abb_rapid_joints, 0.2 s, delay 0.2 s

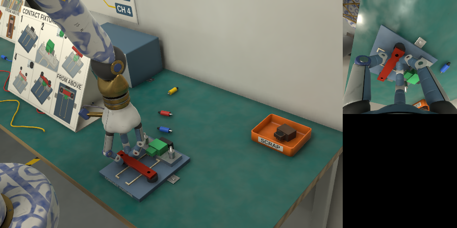R joints -6 31 -7 125 9 24 -8, 432 2 44, 0 0 -100, 100 0 0, 11, tips 0 -29 146, 5 3 146, -5 3 146. Torso joints 527. Base. Camera 8 -615 651, 57 60 -57, 67 -73 -11
MoveAbsJ [-6.2,31.4,-7.0,124.7,9.5,24.2,-8.4], vmax, fine, tool0;
g_MoveTo 11.3;
Set_thumb [0.0,-29.3,146.0];
Set_index [5.0,2.8,145.7];
Set_middle [-5.1,2.9,146.1];
Set_torso [526.7];
Set_base [0.0,0.0,0.0];

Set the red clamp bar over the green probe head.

MoveAbsJ [-7.9,28.6,-8.8,120.2,7.7,31.9,-6.4], vmax, fine, tool0;
g_MoveTo 19.8;
Set_thumb [0.0,-8.3,136.6];
Set_index [-19.0,-10.6,124.9];
Set_middle [20.4,-11.5,124.8];
Set_base [-0.1,0.1,0.0];
